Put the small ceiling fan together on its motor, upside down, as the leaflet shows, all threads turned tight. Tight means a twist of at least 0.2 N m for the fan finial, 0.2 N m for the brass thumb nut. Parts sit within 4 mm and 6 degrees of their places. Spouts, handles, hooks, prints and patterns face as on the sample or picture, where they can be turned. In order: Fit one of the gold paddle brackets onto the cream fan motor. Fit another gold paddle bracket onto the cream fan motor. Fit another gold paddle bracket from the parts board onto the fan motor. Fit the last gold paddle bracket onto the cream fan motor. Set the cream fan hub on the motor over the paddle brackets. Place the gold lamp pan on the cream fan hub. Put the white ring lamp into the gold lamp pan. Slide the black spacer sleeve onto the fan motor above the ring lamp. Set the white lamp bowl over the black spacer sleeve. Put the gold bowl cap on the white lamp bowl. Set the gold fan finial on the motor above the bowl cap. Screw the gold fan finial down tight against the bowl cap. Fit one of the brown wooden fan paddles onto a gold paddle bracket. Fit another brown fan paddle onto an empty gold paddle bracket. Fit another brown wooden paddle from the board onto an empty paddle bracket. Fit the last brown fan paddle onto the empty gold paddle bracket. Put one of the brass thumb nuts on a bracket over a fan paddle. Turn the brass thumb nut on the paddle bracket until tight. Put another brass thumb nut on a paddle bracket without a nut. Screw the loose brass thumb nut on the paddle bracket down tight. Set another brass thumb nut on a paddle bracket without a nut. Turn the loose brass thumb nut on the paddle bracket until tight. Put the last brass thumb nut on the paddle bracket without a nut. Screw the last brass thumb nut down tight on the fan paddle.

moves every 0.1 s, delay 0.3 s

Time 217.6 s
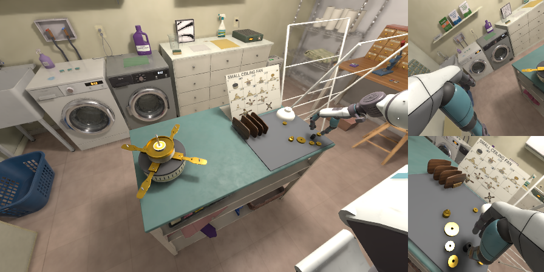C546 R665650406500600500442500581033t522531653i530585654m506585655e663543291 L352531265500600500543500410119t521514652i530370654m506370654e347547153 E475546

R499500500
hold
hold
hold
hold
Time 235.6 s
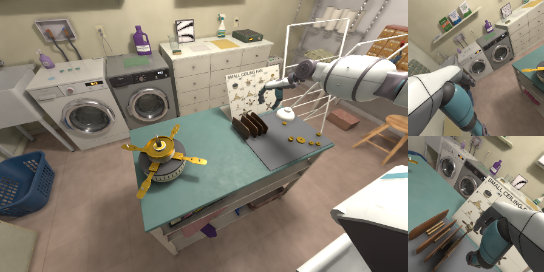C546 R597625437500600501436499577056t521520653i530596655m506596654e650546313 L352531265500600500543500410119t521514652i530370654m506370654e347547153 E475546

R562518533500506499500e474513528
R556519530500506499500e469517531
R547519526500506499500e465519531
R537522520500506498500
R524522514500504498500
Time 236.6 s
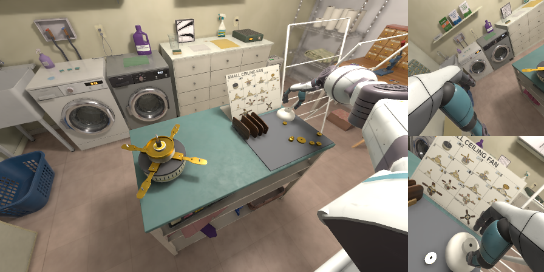C546 R645643460500600500450500586056t521520653i530596654m506596654e624562337 L352531265500600500543500410119t521514652i530370654m506370654e347547152 E475546

R499500500500500499500
R500500500
hold
R500501500
R500503500
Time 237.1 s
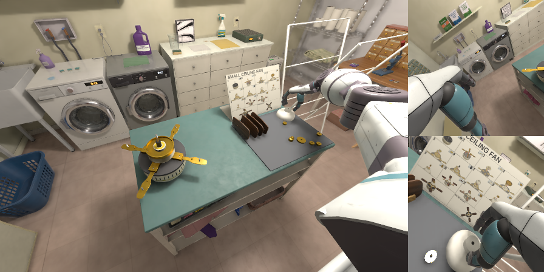C546 R644646460501600501450500586056t521520653i530596655m506596654e620564339 L352531265500600500543500410119t521514652i530370654m506370654e347547153 E475546

R500504500
R500505500
R500506500
R499506500
R499506500
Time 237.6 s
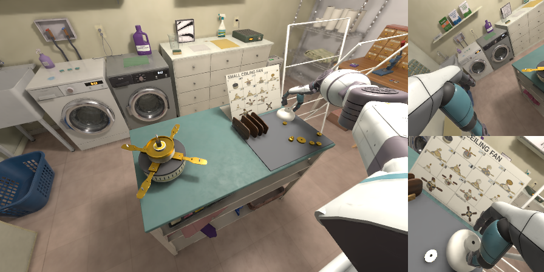C546 R645647460501600500450500587056t521520653i530596654m506596654e620565339 L352531265500600500543500410119t521514652i530370654m506370654e347547153 E475546

R500505500
R501506500
R500505500
R499505500
R501503500
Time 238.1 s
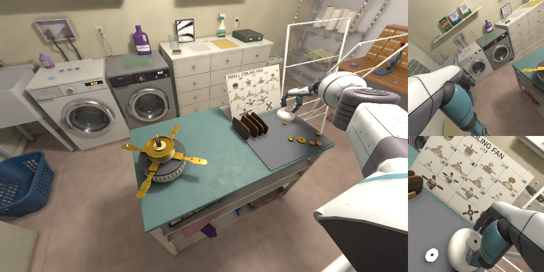C546 R645650460501600500450500587056t521520653i530596655m506596654e617567341 L352531265500600500543500410119t521514652i530370654m506370654e347547153 E475546

R500502500
hold
R500500500
hold
hold
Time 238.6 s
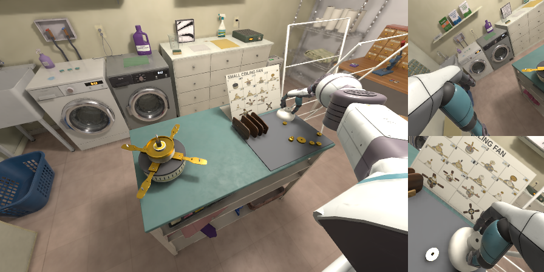C546 R644652460501600500450500587056t521520653i530596655m506596654e612569343 L352531265500600500543500410119t521514652i530370654m506370654e347547153 E475546

Rt500503500i500498500m500498500
Rt500506500i500495500m500495500
hold
Rt500505500i500495500m500495500
Rt500504500i500495500m500495500
Ri500495500m500495500
Rt500503500i500495500m500495500
Rt500504500i500495500m500495500
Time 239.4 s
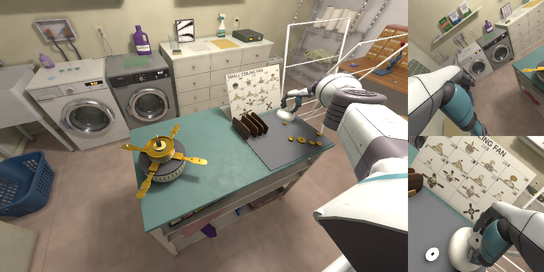C546 R645652460501600500450500587046t521525653i530591654m506591654e612569343 L352531265500600500543500410119t521514652i530370654m506370654e347547153 E475546

Rt499500500i499500500m500495500
Ri500499500m500501500
Rt500506499i500497499m500500499
Rt501512498i500493499m500499499
Rt501510498i500494499m500497499
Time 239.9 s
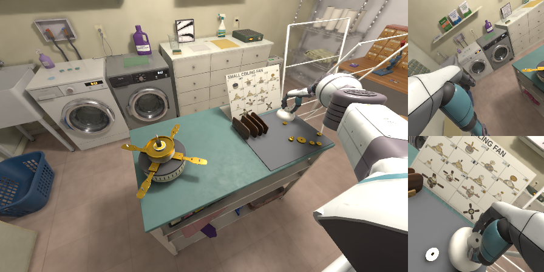C546 R645652460501600500450500587038t521527653i530586655m506584655e612569343 L352531265500600500543500410119t521514652i530370654m506370654e347547153 E475546

R500497500
R500492500i500494499m500496500
R501486500
R501483499m500496499
R500485500t501509498i499493498
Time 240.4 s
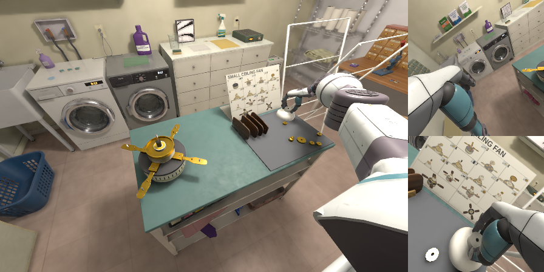C546 R645651460501600500450500587035t521529653i530585655m506585654e613569342 L352531265500600500543500410119t521514652i530370654m506370654e347547152 E475546

R500489500t501511498
R499494500t502513498i499492498
Rm500496499
hold
Ri500492498
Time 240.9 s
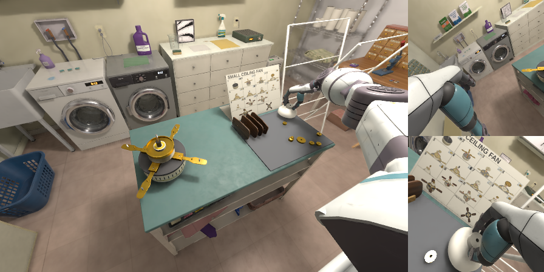C546 R645645460501600500450500587035t521529653i530584654m506584654e621564338 L352531265500600500543500410119t521514652i530370654m506370654e347547153 E475546

hold
R499495500
R498489500
R493480497500497500500
R484474491500492500500e525479483
R470471483500489500500e534475476
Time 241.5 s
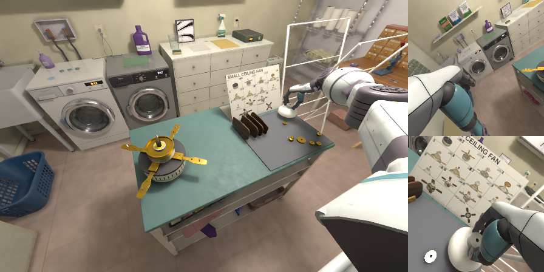C546 R644644460501600500450500587035t522529653i530585654m505584654e623563337 L352531265500600500543500410119t521514652i530370654m506370654e347547153 E475546

R457472476500487500500e536476471
R446474472500486500500e532479472
R440477469500487501500
R438478468500488501500
R437480468500488501500
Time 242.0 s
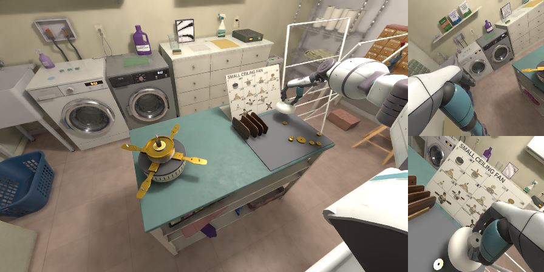C546 R633632455502600501439500579035t522529653i530585654m505584654e636553328 L352531265500600500543500410119t521514652i530370654m506370654e347547153 E475546

R437481468499489501500
R436482467499489501500
R437483467499490501500
R436483467499490501500e503494497
R436484467499490501500e501494499
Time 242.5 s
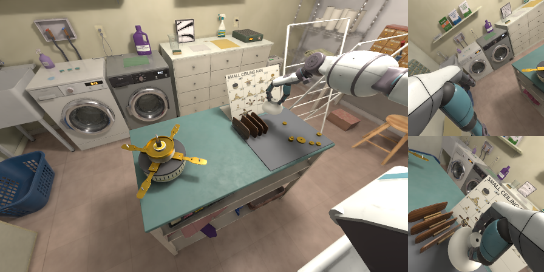C546 R602622439502600502424500565035t522529653i530585654m505584654e647547317 L352531265500600500543500410119t521514652i530370654m506370654e347547153 E475546

R436484468500490501500t500512497
R436484468500491501500
R436486467499491501500
R436487467499491501500
R436486468499491501500e487499516
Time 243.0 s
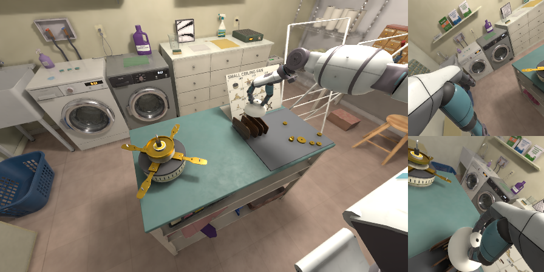C546 R570613422502600503414500551035t522529653i530585654m505584654e649544315 L353531265500600500543500410119t521514652i530370654m506370654e347547152 E475546

R436487467499491501500e484498518
R436486467500491501500e482498520
R436486467500490500500
R437489467500490500500
R436485468500490501500
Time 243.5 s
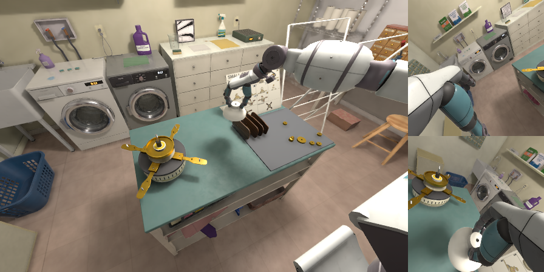C546 R538606406501600502407500537035t521529653i530584654m505584654e644544321 L352531265500600500543500410119t521514652i530370654m506370654e347547153 E475546

R437487468500491501500e469498527
R436489467499490500500e465497529
R436488467500490500500e462497529
R436489466500489501500e458499529
R436489467500489501500e455499528
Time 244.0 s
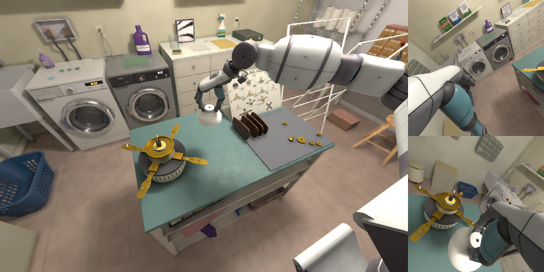C546 R505600390500600503402500521035t521529653i530584654m505584654e631544334 L352531265500600500543500410119t521514652i530370654m506370654e347547152 E475546

R437489467500488501500e452499527
R439489468500487501500e448498526
R446493471500486500500e451500522
R455496477500487500500e457501517
R469500485500489501500e469503511
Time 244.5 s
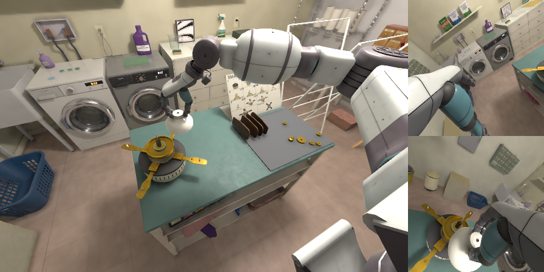C546 R473594373499600503400499502035t521529653i530584654m505584654e608543349 L352531265500600500543500410119t521514652i530370654m506370654e347547153 E475546

R484509491499493501500e483506505
R495517496499496501500
R499520499
R501524500
R500522500
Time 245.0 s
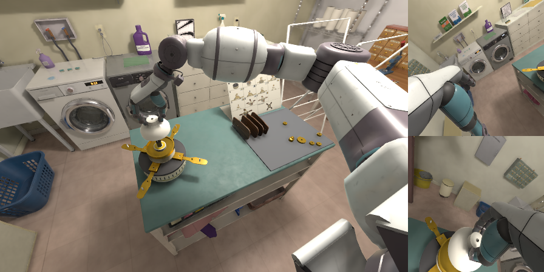C546 R453594363499600502402500481035t521529653i530584654m505584654e590544357 L352531265500600500543500410119t521514652i530370654m506370654e347547153 E475546

R499517500
R500514500
R500510500
hold
hold
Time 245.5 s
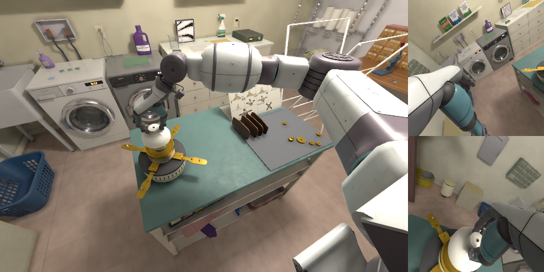C546 R452604363498600502402499480035t521529653i530584654m505584654e589550356 L352531265500600500543500410119t521514652i530370654m506370654e347547153 E475546

Rt502512498m501495498
hold
R500500500
R501502500501500500500
R501504500
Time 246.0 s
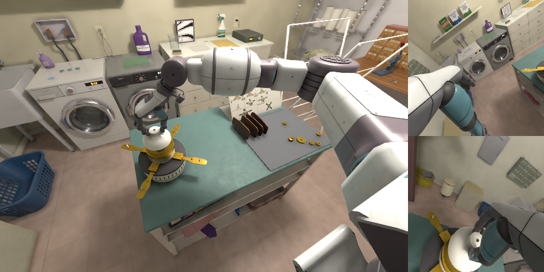C546 R452607363498600502402499480035t521529653i530584654m506584654e589551356 L352531265500600500543500410119t521514652i530370654m506370654e347547153 E475546

R501505500
R500505500
R500506500e501499500
R500506499
R500505500
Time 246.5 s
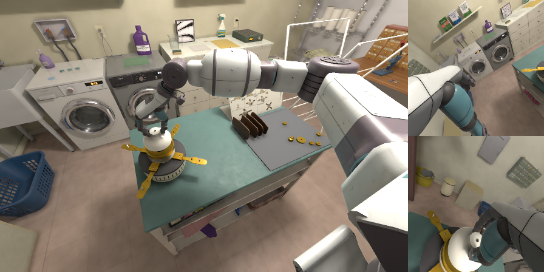C546 R452608363498600503402499480035t522529653i530584654m506583654e589552356 L352531265500600500543500410119t521514652i530370654m506370654e347547153 E475546

R500505500
R500505500
R500506500
R500505500
R500505500
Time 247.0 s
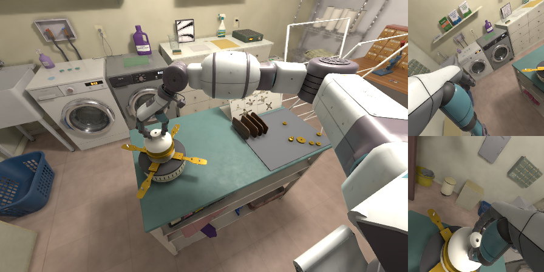C546 R452611363498600503402499480035t522529653i530584654m506583654e589552356 L352531265500600500543500410119t521514652i530370654m506370654e347547153 E475546

R500505500
R500506500
R500505500
R500503500
R500502500
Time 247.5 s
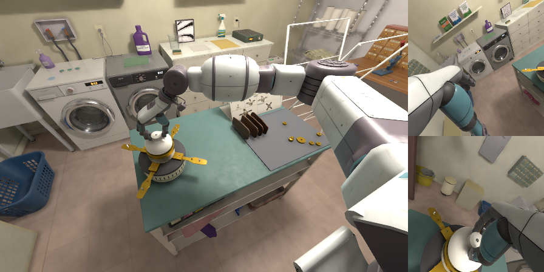C546 R452614363498600503402499480035t522529653i530584654m506583654e589553356 L352531265500600500543500410119t521514652i530370654m506370654e347547153 E475546

hold
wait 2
R500501500
R500503500
R500505500
R500506500
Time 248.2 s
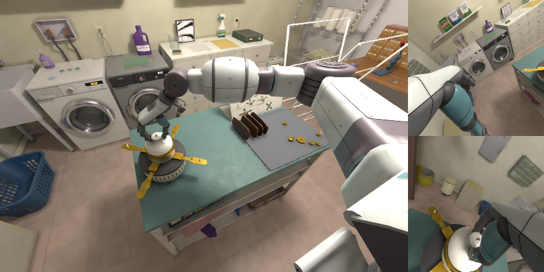C546 R452615363498600503402499480035t522529653i530584654m506583654e589554356 L352531265500600500543500410119t521514652i530370654m506370654e347547153 E475546

R500506500
R500505500
R500503500
hold
hold
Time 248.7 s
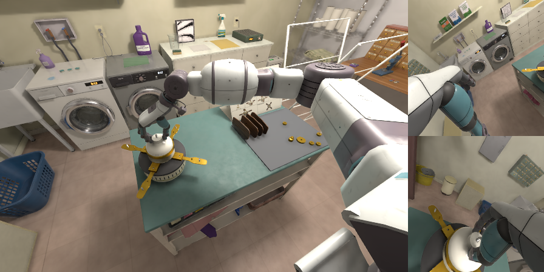C546 R452618363498600503402499480035t522529653i530584654m506583654e589556356 L352531265500600500543500410119t521514652i530370654m506370654e347547153 E475546

Rt501510499i500494499m500497499
Rt500503500i500498500m500499500
Rt500499500i500501500m500501500
hold
Rt500499500i500501500m500501500
Rt500499500i500501500m500501500
Rt500497500i500503500m500503500
Rt500493500i500507500m500509500
Rt500492500i500509500m500510500
Rt500495500
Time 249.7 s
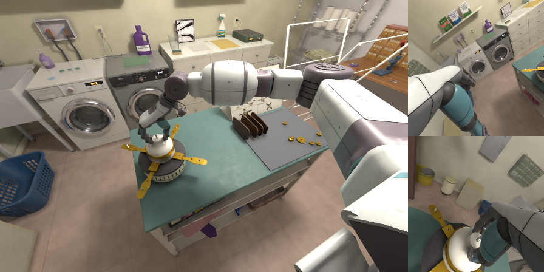C546 R452619363498600503402499480039t521526653i530586655m506585654e589556356 L352531265500600500543500410119t521514652i530370654m506370654e347547153 E475546

hold
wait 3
R500499500
R500495500
R500489500
R500480500e500489502
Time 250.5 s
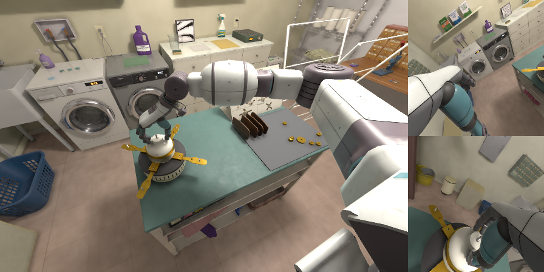C546 R452619363498600503402499480056t521519653i530596655m506596654e589556356 L352531265500600500543500410119t521514652i530370654m506370654e347547153 E475546

R500472500e500485502
R500468500e500484502
R499468500e500486501
R500476499e499490501
R500483499e500493500
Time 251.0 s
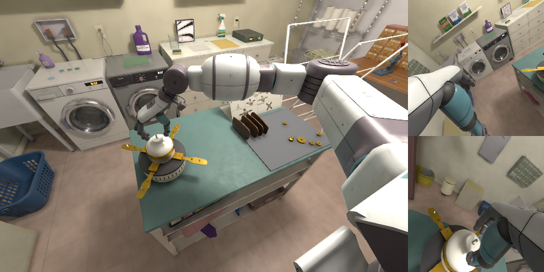C546 R452611362498600503402499480056t521519653i530596655m506596654e589552356 L352531265500600500543500410119t521514652i530370654m506370654e347547153 E475546

R500492500e500496500
hold
hold
hold
hold
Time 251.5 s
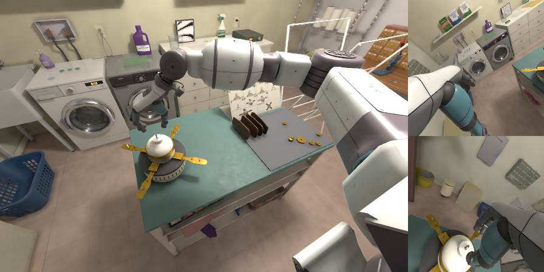C546 R452600363498600503402499480056t521519653i530596655m506596654e589547357 L352531265500600500543500410119t521514652i530370654m506370654e347547153 E475546

Ri499502500
Rt500493502i498510502m500489496
Rt500481501i495522501m501469476
Rt500475500i493525499m502460451
Rt500474497i493523497m502473451
Ri496514497m502490464
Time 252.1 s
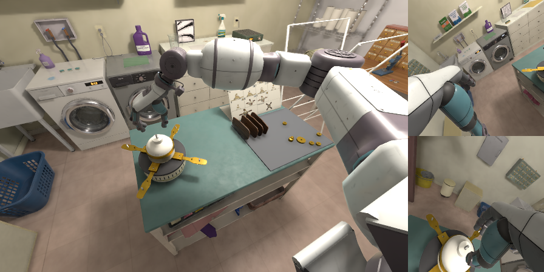C546 R452600363498600503402499480060t521516654i529602656m506590652e589547357 L352531265500600500543500410119t521514652i530370654m506370654e347547153 E475546

Rm501499485
Rm500499492
hold
Rm500499498
R502499500500501500500t500507501i500497501
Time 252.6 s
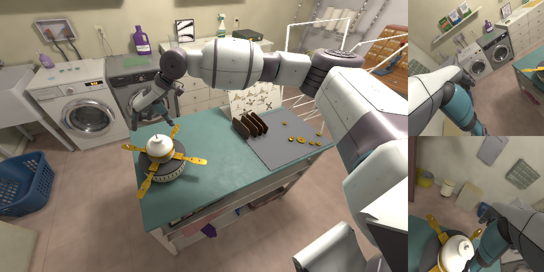C546 R452600363498600503402499480086t521487652i522630653m509555596e589547357 L352531265500600500543500410119t521514652i530370654m506370654e347547153 E475546

R505497501500503500500t500511501i500493502
R514497503500506500500t500512501i500490502
R526499506500510500500t500511500i500489501
R542504509499514500500t500510500i500490500
R556507512499515500500t500511500i500490500e553497477
R565510514500515500500t500510499i500490500e560497470
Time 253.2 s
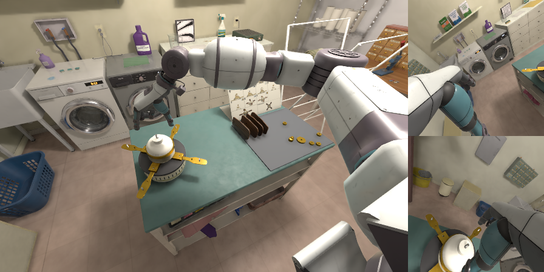C546 R455599363498600503401499484072t521496653i522623655m508554593e592547356 L352531265500600500543500410119t521514652i530370654m506370654e347547153 E475546

R568511514500514500500t501510494i500489497e560498465
R567513514500513500500t502512486i501489491e557500462
R567514514500512499500t501506491i501491488e553499461
R567515514499511499500t500501497i501496492e550498459
R567514515499511499500t500501496i501497493
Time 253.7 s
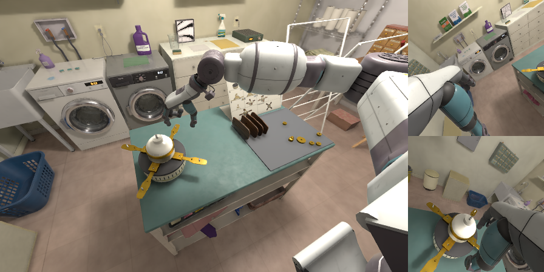C546 R482603369499600503400498509047t522513652i522606654m508554593e618546343 L352531265500600500543500410119t521514652i530370654m506370654e347547153 E475546

R567513515500511500500t501502494i501498495
R568515514500510500500t499501496i500499497
R568515514500510499500t500500499
R567515515500510499500
R566516515500510499500
